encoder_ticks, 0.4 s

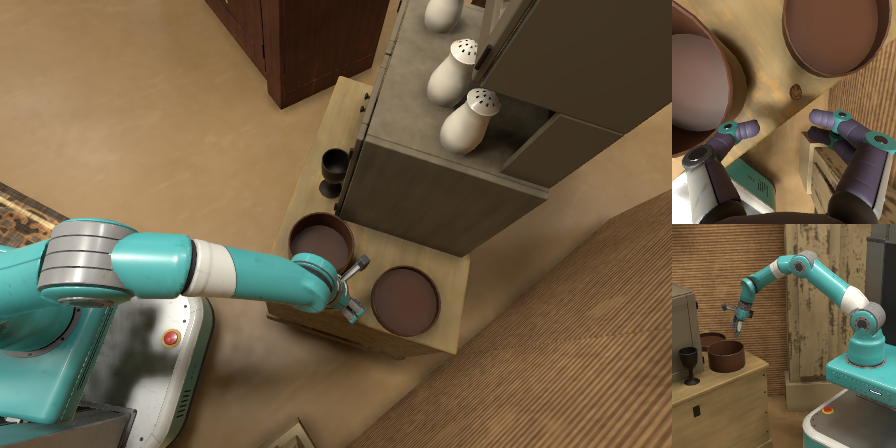R joints 78 49 73 -2 43 34, 201 -550 86, 17 -33 -93, -65 -75 15, 43, tips 0 -29 109, 10 28 109, -10 28 109. Torso joints 177. Camera 35 -471 823, 40 -5 -92, 16 -98 12
2934,2606,2881,2031,2534,2434,43,0,-29,109,10,28,109,-10,28,109,177

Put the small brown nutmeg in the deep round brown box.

2960,2671,2827,2105,2481,2623,43,0,-29,108,10,28,110,-10,28,110,177
